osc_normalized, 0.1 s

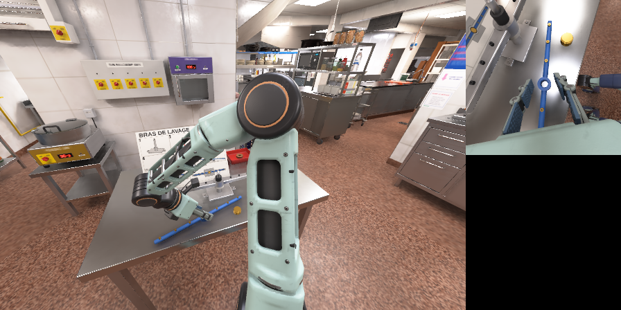R 411 -27 39, 18 -52 -84, -93 -36 1, 53. Base. Camera -3 88 552, 73 -45 -51, -52 -85 0

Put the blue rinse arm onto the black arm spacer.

[0.002, 0.003, -0.005, 0.000, 0.000, 0.000, 0.23, 0.000, 0.000, 0.000]
